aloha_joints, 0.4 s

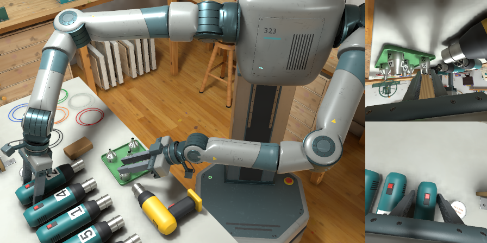R joints -47 88 27 91 -110 56 54, 470 -769 821, 25 -25 -94, -71 -70 0, 69. L joints 60 -18 -97 78 53 -24 9, 373 -493 860, -8 -89 -45, 100 -9 0, 29. Torso joints 695. Camera 1108 -246 1724, -74 -6 -67, -7 100 -1
[1.051, -0.315, -1.688, 1.366, 0.932, -0.422, 0.153, 0.23, -0.827, 1.534, 0.463, 1.589, -1.919, 0.969, 0.943, 0.54, 0.695]

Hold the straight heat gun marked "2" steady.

[1.060, -0.316, -1.686, 1.372, 0.934, -0.427, 0.162, 0.00, -0.827, 1.536, 0.462, 1.586, -1.915, 0.968, 0.941, 0.23, 0.695]
